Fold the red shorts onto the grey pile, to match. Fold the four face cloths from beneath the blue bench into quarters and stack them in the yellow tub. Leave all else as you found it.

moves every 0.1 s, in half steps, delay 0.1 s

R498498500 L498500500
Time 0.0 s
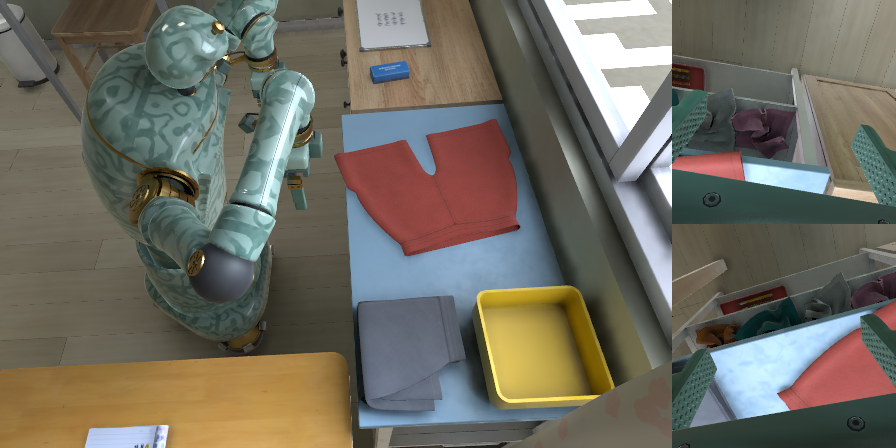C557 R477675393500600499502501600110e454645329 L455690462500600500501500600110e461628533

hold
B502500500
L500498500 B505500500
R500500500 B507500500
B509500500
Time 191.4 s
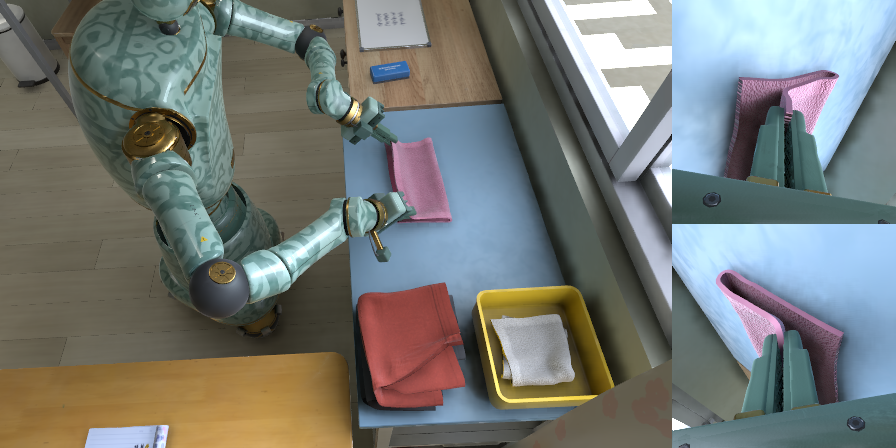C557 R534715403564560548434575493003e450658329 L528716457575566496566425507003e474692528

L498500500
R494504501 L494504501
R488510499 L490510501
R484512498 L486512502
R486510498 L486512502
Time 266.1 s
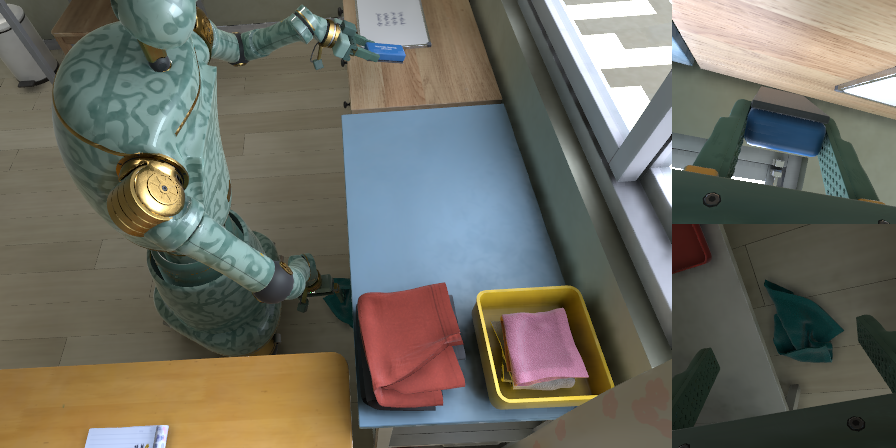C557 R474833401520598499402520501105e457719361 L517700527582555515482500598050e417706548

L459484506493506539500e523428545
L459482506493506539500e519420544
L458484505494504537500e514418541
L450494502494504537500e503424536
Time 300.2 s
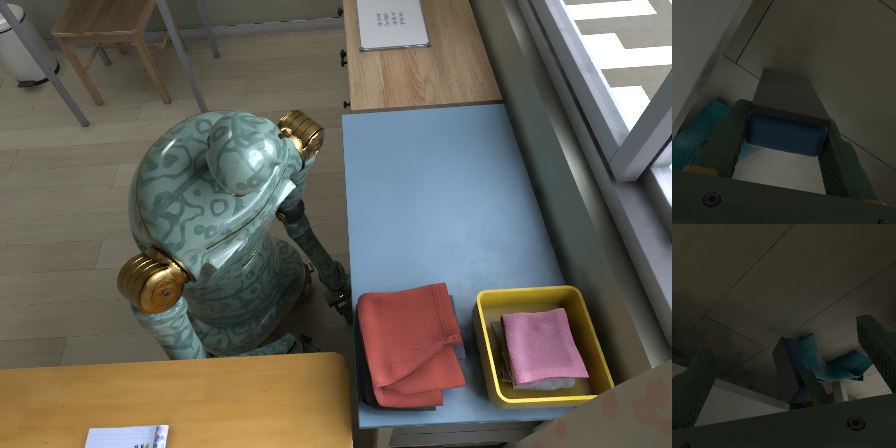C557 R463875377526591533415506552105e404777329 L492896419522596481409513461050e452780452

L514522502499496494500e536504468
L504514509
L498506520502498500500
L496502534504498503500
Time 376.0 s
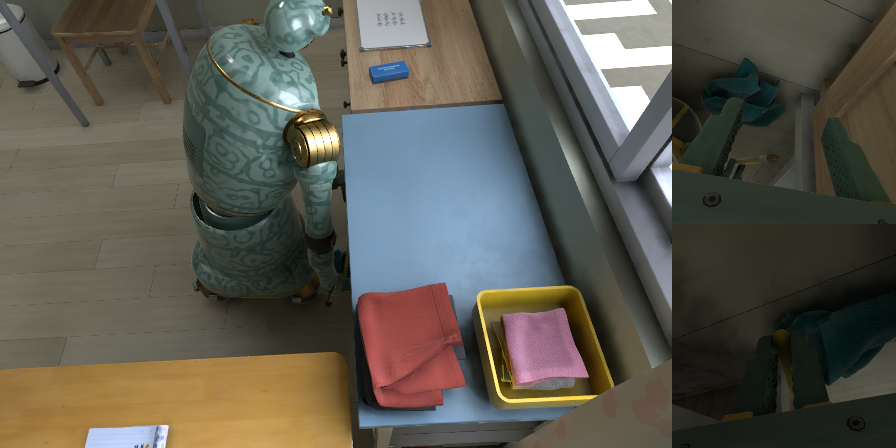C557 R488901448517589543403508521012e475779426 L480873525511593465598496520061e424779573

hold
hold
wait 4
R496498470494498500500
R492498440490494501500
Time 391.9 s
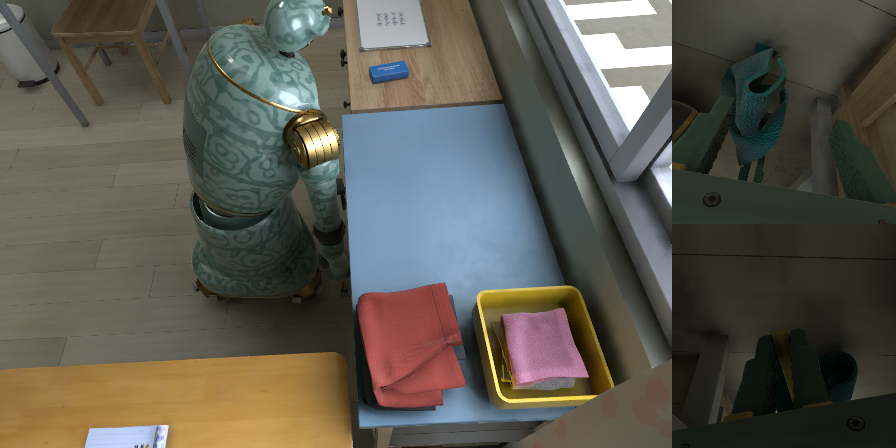C557 R487903462498591542404510474012e482781434 L476880518507593465599499517073e428780566

L487524475501502504500
L491514484
hold
hold
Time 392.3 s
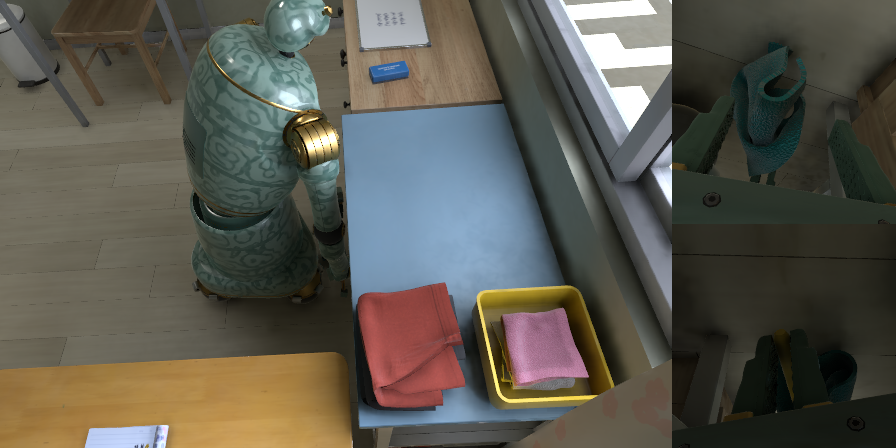C557 R487903462498591542404510474012e482781434 L474885513504594465599501515073e431781560

hold
R500498500501500502500 L501510496501504498500
L502520491501506496500
R500498500502500501500 L503524487500506494500
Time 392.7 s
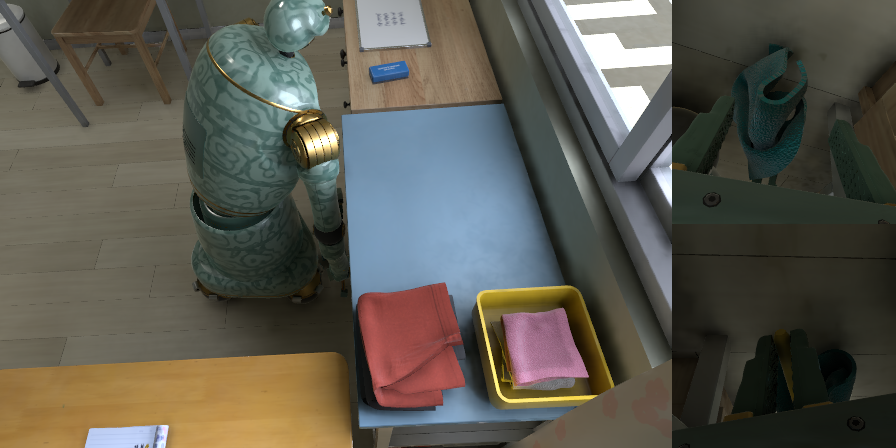C557 R487903462498591542404510474012e482781434 L474886512504594466599500513073e431781560

R498496501 L502522491500504494500
R500496500502502499500 L501522489501506496500
R500496500502502499500 L501524489501506496500
R500498500504500501500 L501524487501506496500
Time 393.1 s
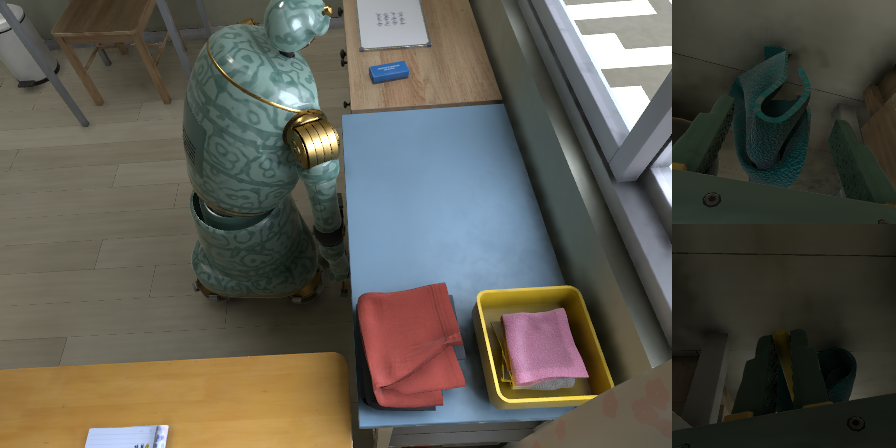C557 R487902462498590543404510475012e482781433 L474891510506594465600497509073e436781554

R500498500 L502522491500506494500
hold
L500504500
hold
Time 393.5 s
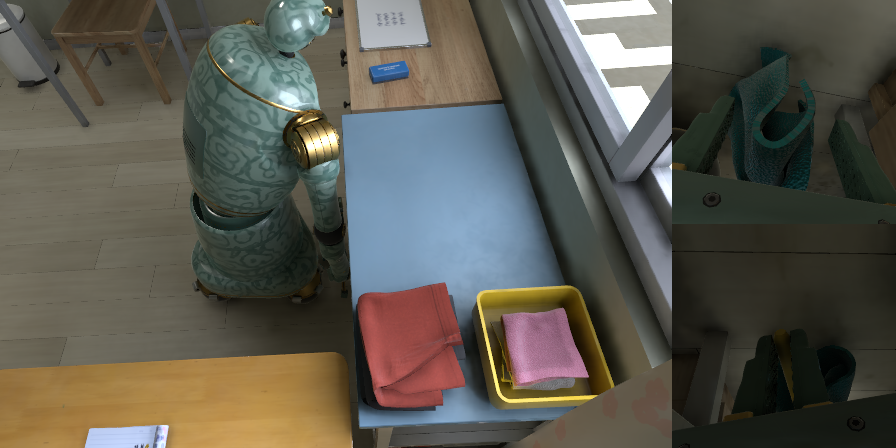C557 R487902462498589545404510475012e482781434 L475895509508593465600494506073e442779546

hold
L500500500
hold
L500500500500500500492
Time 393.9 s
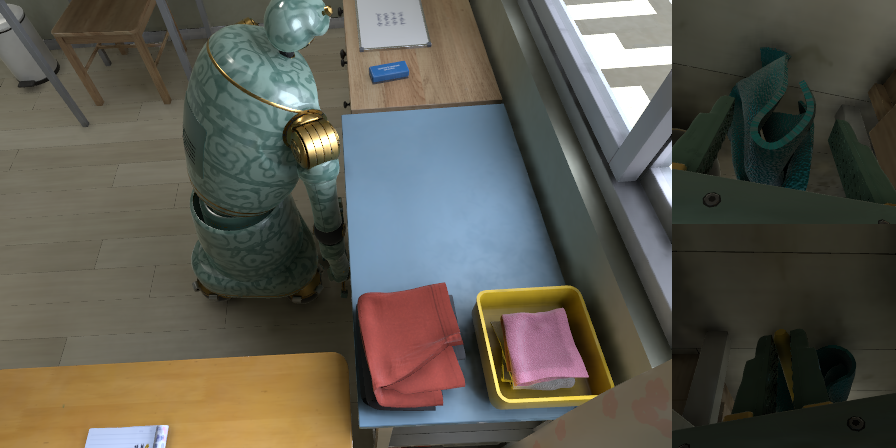C557 R487902462498589545404510475012e482781434 L475895509508593465600494506073e442779545

hold
L500498500500500500492
hold
L498500501500500500492
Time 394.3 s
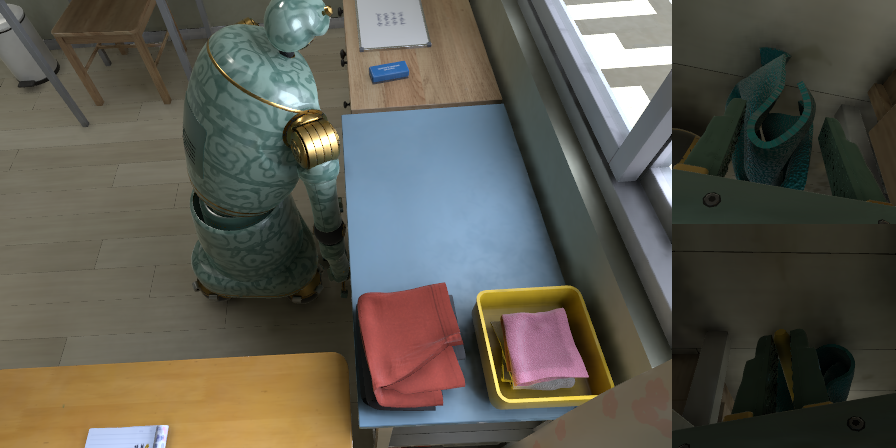C557 R487902462498589545404510475012e482781434 L475895509508593465600494506057e443779545

hold
L500500500500500500492
hold
L500498500502500499492
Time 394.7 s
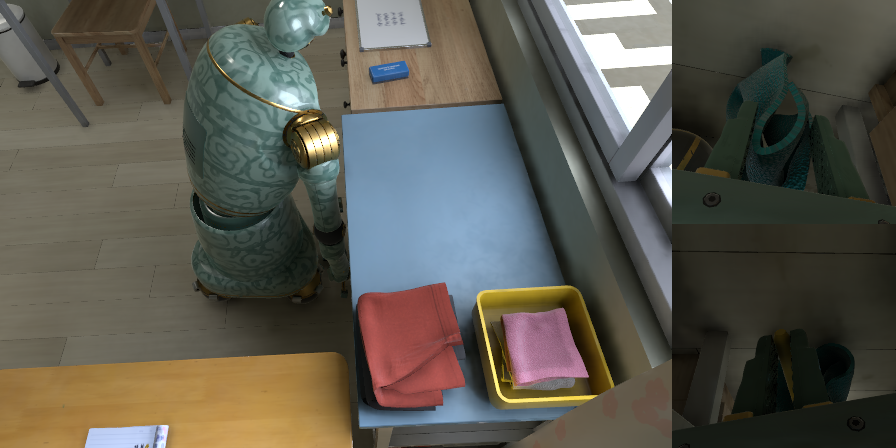C557 R487902462498589545404510475012e482781434 L475895509508593465600494506041e443779545

L500498500
L500498500500500500492
hold
L500500500500500500492
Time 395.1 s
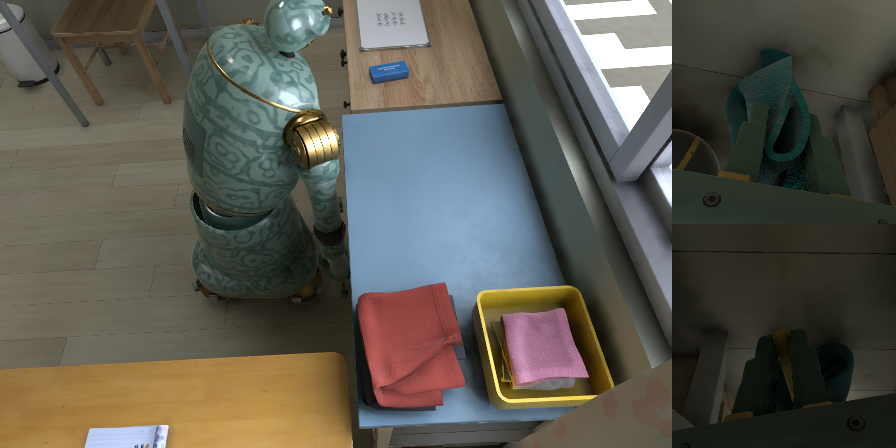C557 R487902462498589545404510475012e482781434 L475895509508594466600494506025e442779546

hold
L500500500500500500493
hold
L500498500500500500496
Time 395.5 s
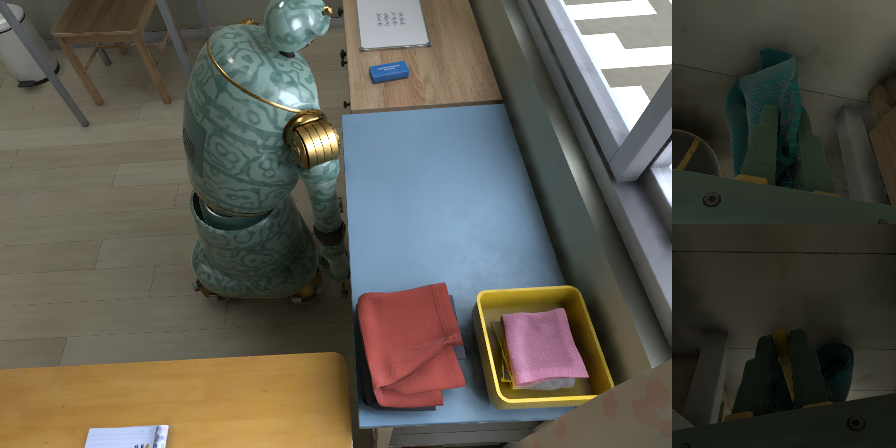C557 R487902462498589545404510475012e482781434 L475895509508594466600494506011e443779545

hold
L500500500500500500497
hold
hold
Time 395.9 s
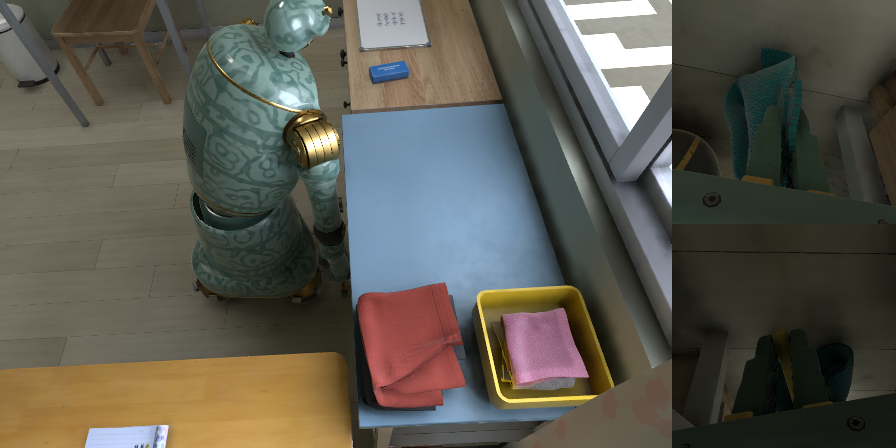C557 R487902462498589545404510475012e482781434 L475895509508594466600494506006e443779545

hold
L500498500500500500497
hold
hold
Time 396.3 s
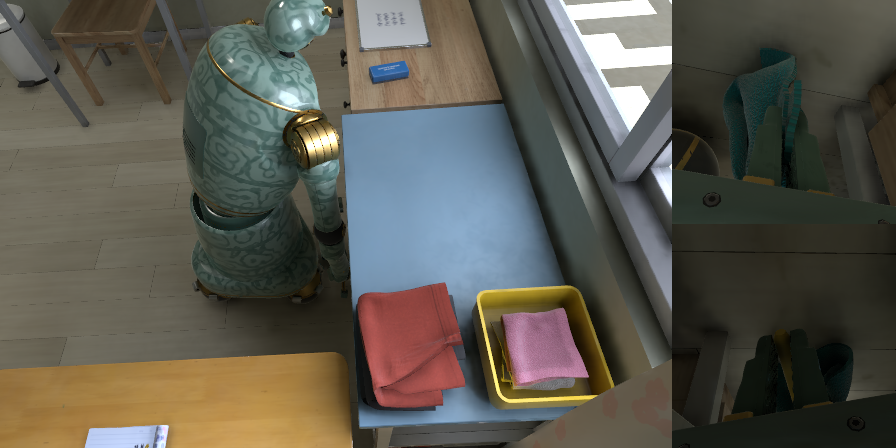C557 R487902462498589545404510475012e482781434 L475895509508594466600494506006e443779545

hold
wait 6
R502500483500502500500 L499492504
R505500467498502499500 L500484508500498500500
R507500459498502499500 L499480511
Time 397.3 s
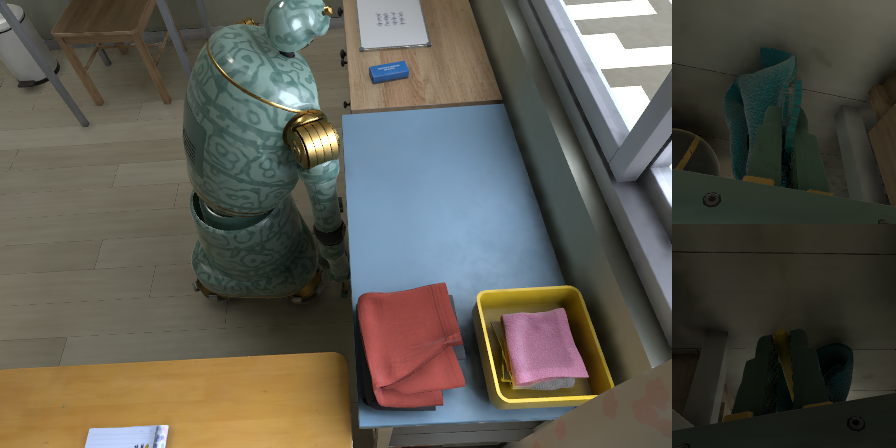C557 R487902461498589545404510476012e482781434 L475894509508594466600494506006e442779547

R509502458496502499500 L499480511499498502500
R509502458 L499480511
R507500457496502499500 L499476513499498502500
R504498455494504500500 L497466518501494502500
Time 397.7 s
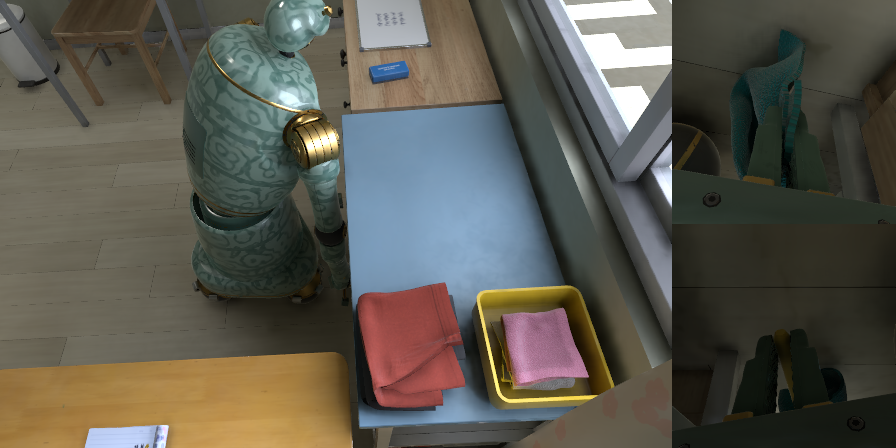C557 R489903453499591542403510477012e483781434 L474891512507594466600495507006e436781555

R499492451491508498500 L492456525503490503500e457500554
R497488451491508496500 L491448527505488505500
R494484450491508496500 L491446527505488505500
R497484451491508498500 L491448527505488503500
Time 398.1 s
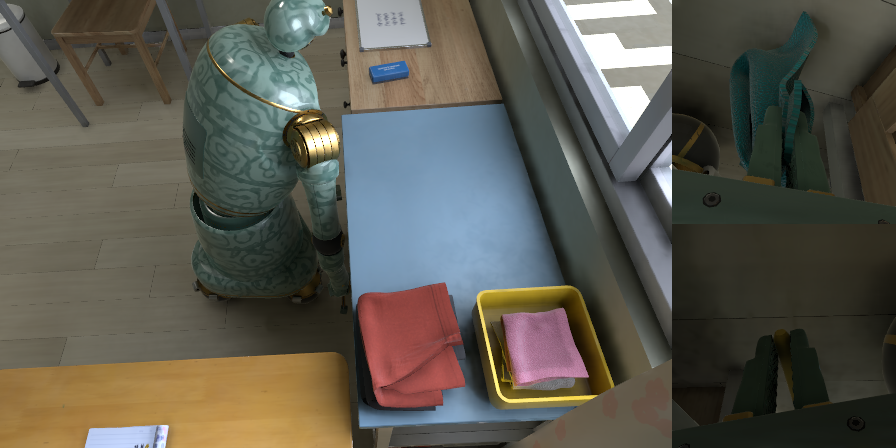C557 R489901443502593537402510480012e481778422 L473882516507595468599497513006e427781565

R497484453491508498500 L490448530505488503500
R497480468489508497500 L482446538507486504500
R497472482487506497500 L475442551507484504500
R496466493487504499500 L467442555507482504500
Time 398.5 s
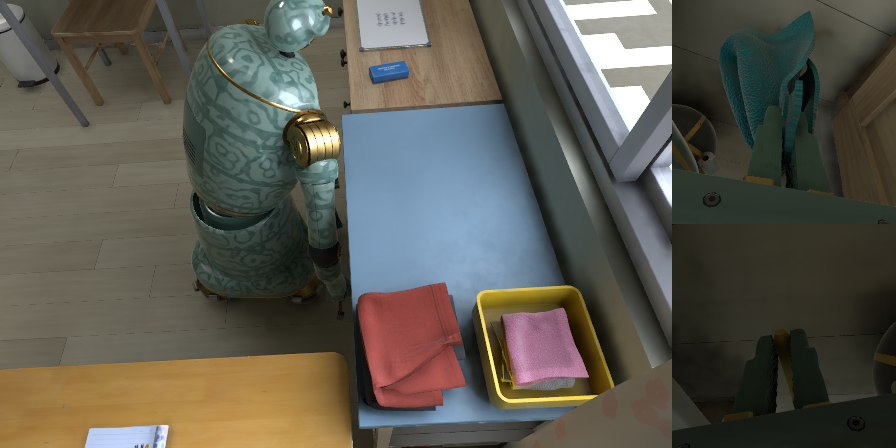C557 R488898434505595530402510485012e479774411 L471871523508596473598498522006e418779573

R494466493487504499500 L467442555507482504500
R492466494487504499500 L467442555507482504500
R492466494485506500500e536478471 L467440555507482504500
R494466493485506500500 L465440553507482504500
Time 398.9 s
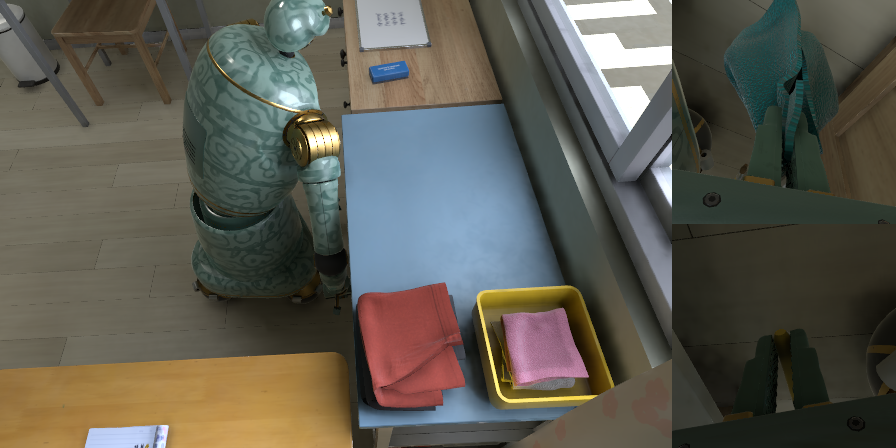C557 R487891433506598521401509487012e485768401 L465858534509598480594499534006e406774582

R494466493485504500500 L466442555507482504500
R496468499488502501500 L462444558509482504500
R499470504490502503500 L457448564511482501500
R500470506492502502500 L456450564511480501500
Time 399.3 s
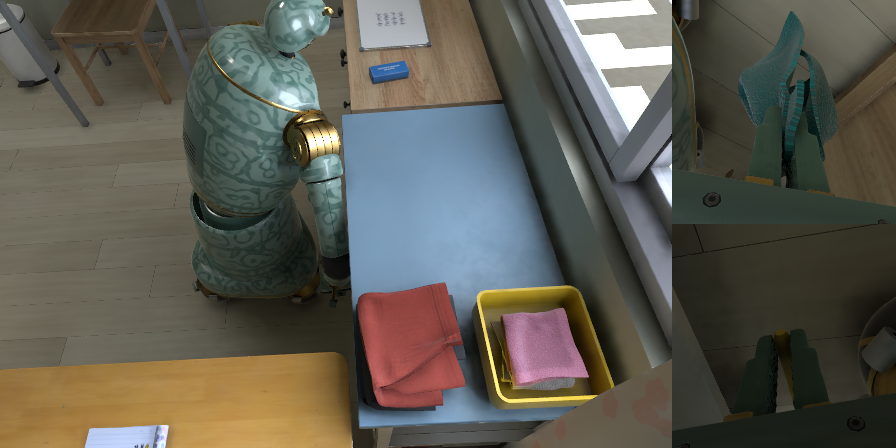C557 R485884432507599510401508490012e490764396 L458846546509599487589498545006e396767590

R499470504490502501500 L456450566511480501500
R498470507490502503500 L456450566513480501500
R500474506492502502500 L459454561512482499500
R499484504 L473470539508488500500
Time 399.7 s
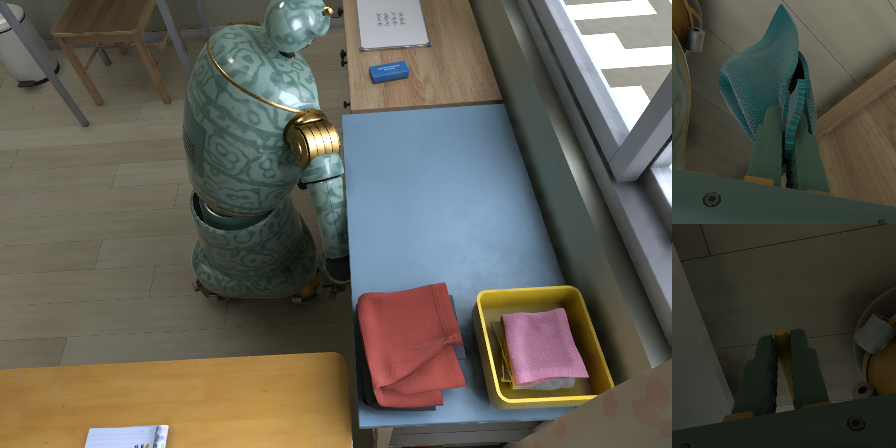C557 R485878433505600504401505491012e493762394 L449835559510599496582494557006e387755599

R499498502500500500500 L513514480496506501500
hold
hold
R500500500
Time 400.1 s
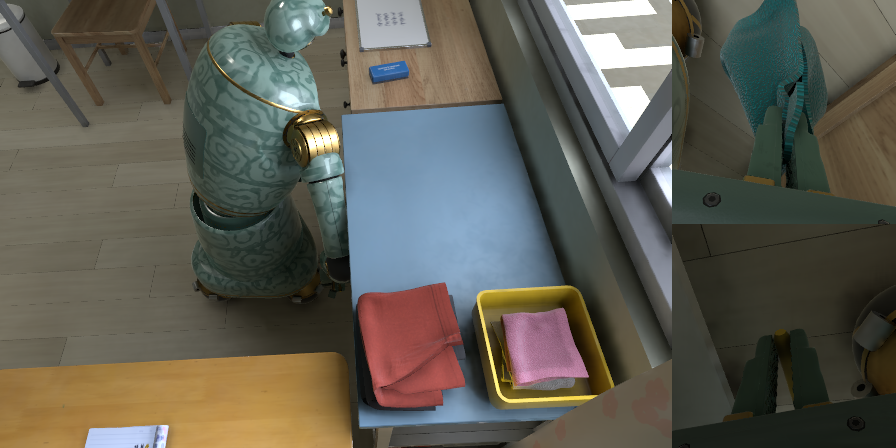C557 R485877433505600503401505491012e493762394 L448835560510599496582494557006e387755599

hold
hold
hold
hold
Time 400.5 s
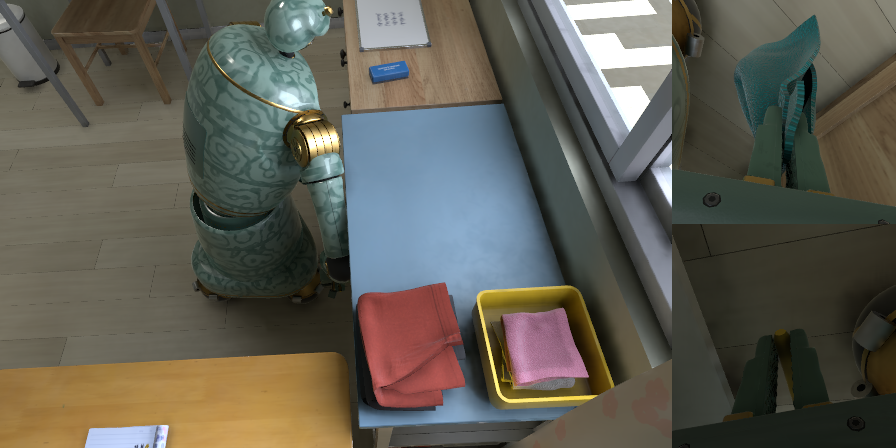C557 R485878433505600503401505491012e493762394 L448835560510599496582494557006e387755599

hold
hold
hold
hold
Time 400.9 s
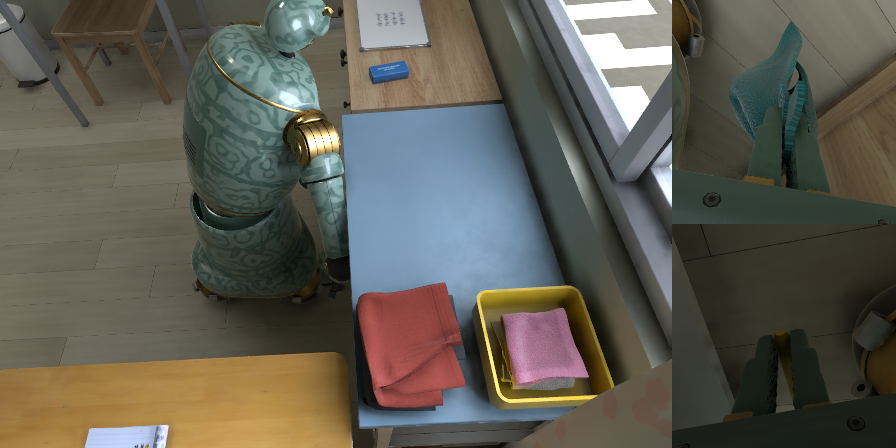C557 R485878433505600503401505491012e493762394 L448835560510599496582494557006e387755599

hold
hold
hold
hold
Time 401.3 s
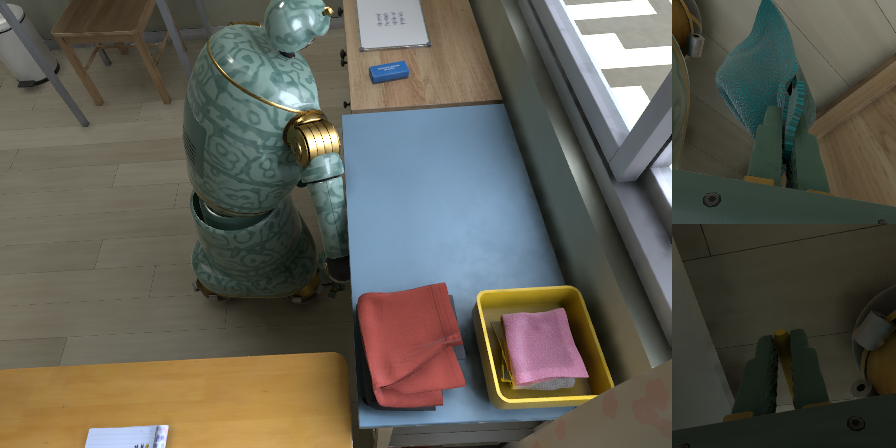C557 R485878433505600503401505491012e493762394 L448835560510599496582494557006e387755599

hold
B500500499
B498497492
B495492479
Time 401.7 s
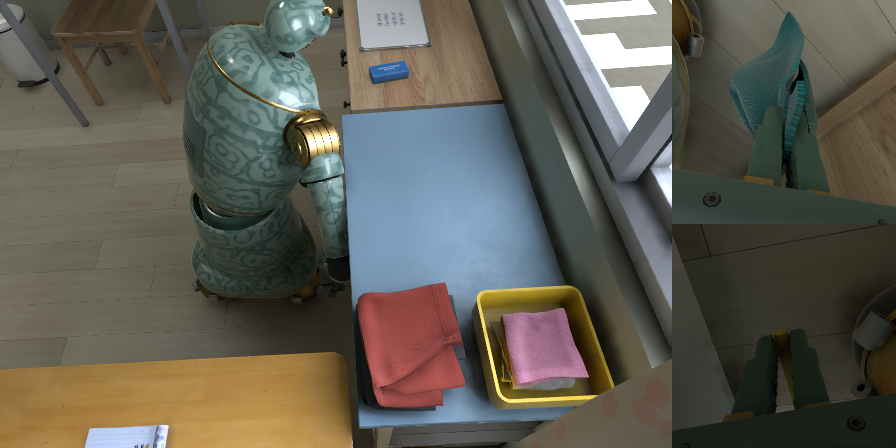C557 R485878433505600503401505491012e493762394 L448835560510599496582494557006e387755599

B491486464
B487481450
B484478439
B482475431
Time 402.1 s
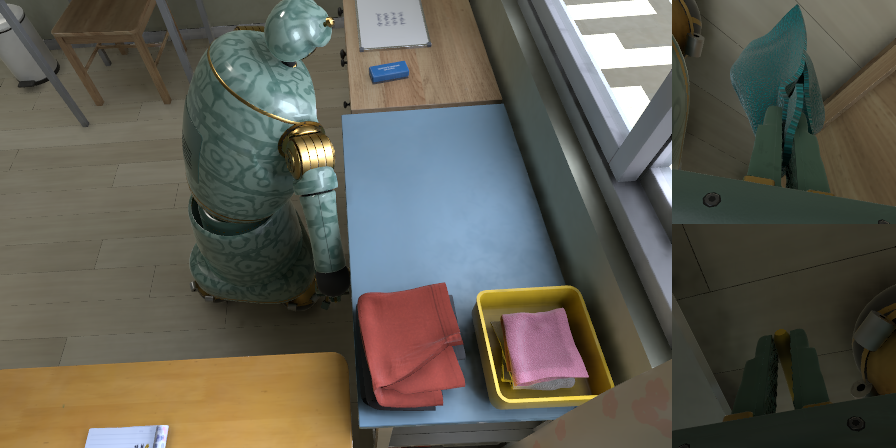C557 R480878420505600503400505500012e484762380 L455835550509599495587494549006e398755594

B480473426
B480472424
B480473426
B482475432
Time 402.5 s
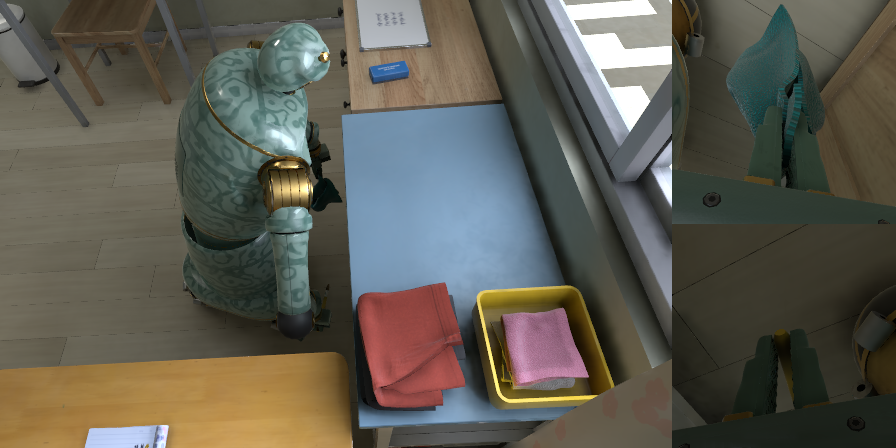C557 R464878392506600502402505521012e460762353 L467835524508599494595494530006e420755580

B484478441
B488482452
B492488466
B496493481
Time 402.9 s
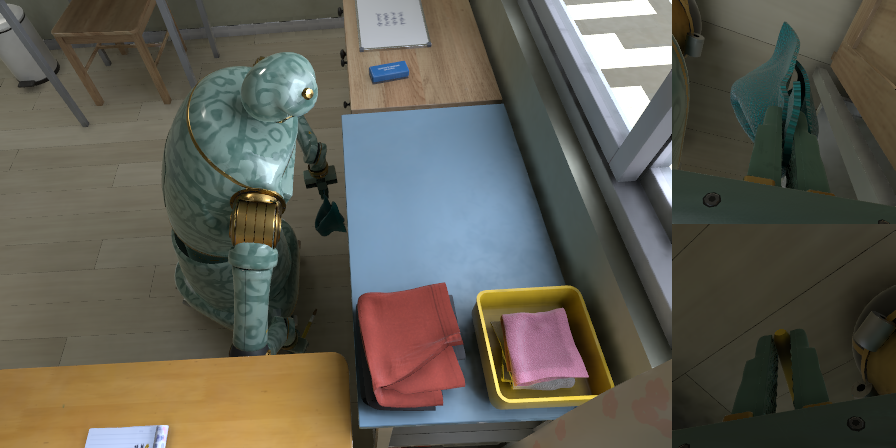C557 R447878372506600501407505538012e436761334 L473835502507599492599494513006e436755565

hold
hold
hold
hold
